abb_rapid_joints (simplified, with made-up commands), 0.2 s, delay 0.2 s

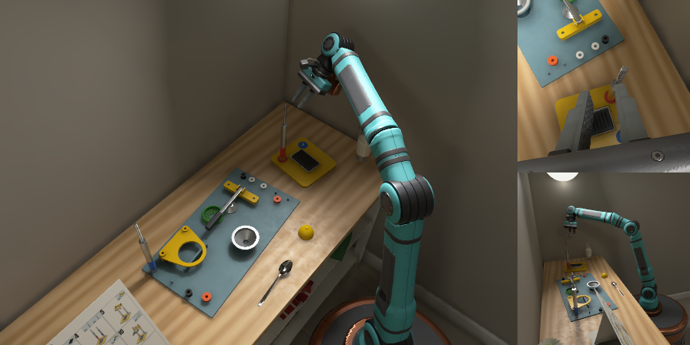R joints 14 13 69 36 101 74, 768 -43 323, 5 58 -82, 99 10 14, 23. Base. Camera -181 640 1347, 56 -31 -77, -49 -87 0
MoveAbsJ [13.8,12.7,69.4,35.7,101.3,73.8], v10, fine, tool0;
g_MoveTo 23.1;
Set_base [0.0,0.0,0.0];

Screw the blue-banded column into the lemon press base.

MoveAbsJ [5.3,6.9,69.9,34.8,99.7,44.0], v400, fine, tool0;
Set_base [-0.1,-0.1,0.0];
